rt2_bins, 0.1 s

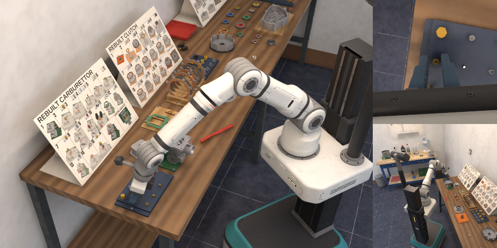R 736 -44 896, 24 -18 -95, -61 -79 0, 19. Base. Camera 1066 941 2119, -36 -66 -66, -88 47 0

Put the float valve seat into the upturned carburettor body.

0 128 128 125 128 128 128 211 128 128 128
